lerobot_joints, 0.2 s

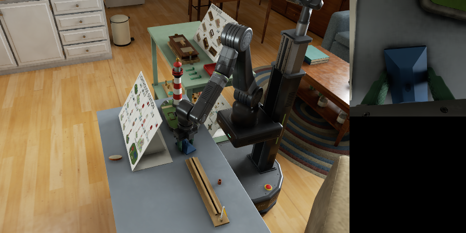R joints -28 34 99 0 47 101, 468 147 755, 0 0 -100, -96 -29 0, 58. Torso joints 299. Base. Camera 814 1058 1739, -24 -74 -63, -95 31 -1
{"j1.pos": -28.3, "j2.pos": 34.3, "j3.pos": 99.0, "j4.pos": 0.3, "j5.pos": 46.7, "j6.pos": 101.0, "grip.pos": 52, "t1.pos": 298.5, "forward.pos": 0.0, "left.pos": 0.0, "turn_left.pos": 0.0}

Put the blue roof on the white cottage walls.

{"j1.pos": -28.0, "j2.pos": 31.5, "j3.pos": 98.8, "j4.pos": 0.3, "j5.pos": 49.6, "j6.pos": 100.6, "grip.pos": 48, "t1.pos": 298.6, "forward.pos": 0.0, "left.pos": 0.2, "turn_left.pos": 0.0}
